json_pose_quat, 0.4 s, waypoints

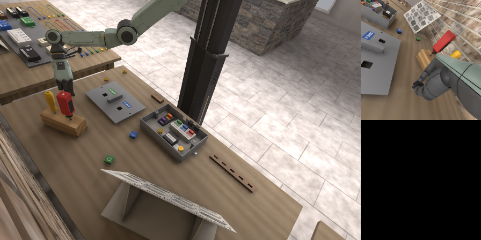R 664 -93 72, 2 7 -100, 16 98 8, 3, tips 19 39 148, 22 69 150, 8 54 77, -13 51 68. Base. Camera 728 876 835, -47 -53 -71, -84 51 17
{"arm": {"position": [0.664, -0.093, 0.072], "rotation": [0.006, 0.082, 0.996, 0.038], "gripper": 0.003, "thumb": [0.019, 0.039, 0.148], "index": [0.022, 0.069, 0.150], "middle": [0.008, 0.054, 0.077], "ring": [-0.013, 0.051, 0.068]}, "base": [0.000, 0.000, 0.000]}

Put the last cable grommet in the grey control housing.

{"arm": {"position": [0.664, -0.093, 0.111], "rotation": [0.005, 0.081, 0.996, 0.039], "gripper": 0.000, "thumb": [0.022, 0.061, 0.140], "index": [0.026, 0.046, 0.141]}}
